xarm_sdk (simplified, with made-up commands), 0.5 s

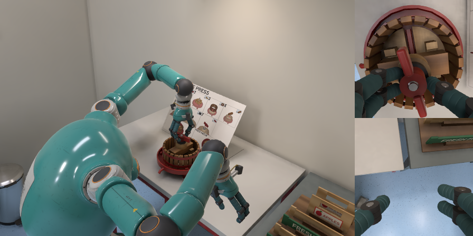R 432 -320 178, 31 -6 -95, 45 -87 20, 59, tips 0 -39 145, 12 37 146, -12 38 146. L 399 149 162, 0 0 -100, 95 33 0, 28, tips 0 23 146, 12 -22 146, -12 -22 147. Base. Camera 81 -932 882, 23 84 -49, 97 -24 4
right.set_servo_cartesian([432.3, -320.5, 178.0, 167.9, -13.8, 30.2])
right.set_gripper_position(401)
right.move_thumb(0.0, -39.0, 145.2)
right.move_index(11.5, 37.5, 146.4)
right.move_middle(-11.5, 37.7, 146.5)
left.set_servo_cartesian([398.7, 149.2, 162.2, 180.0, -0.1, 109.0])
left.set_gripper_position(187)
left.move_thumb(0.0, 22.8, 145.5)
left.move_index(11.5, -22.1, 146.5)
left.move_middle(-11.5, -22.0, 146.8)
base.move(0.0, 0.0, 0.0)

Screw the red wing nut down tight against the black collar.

right.set_servo_cartesian([432.3, -320.2, 178.0, 167.9, -13.8, 30.3])
right.set_gripper_position(404)
right.move_thumb(0.0, -39.2, 145.3)
right.move_index(11.5, 37.8, 146.5)
right.move_middle(-11.5, 38.5, 146.5)
left.set_servo_cartesian([398.5, 149.3, 162.5, 180.0, -0.1, 109.0])
left.set_gripper_position(38)
left.move_thumb(0.0, -2.2, 134.9)
left.move_index(11.5, -2.0, 139.9)
left.move_middle(-11.5, -2.4, 139.9)
base.move(-0.1, 0.2, 0.0)
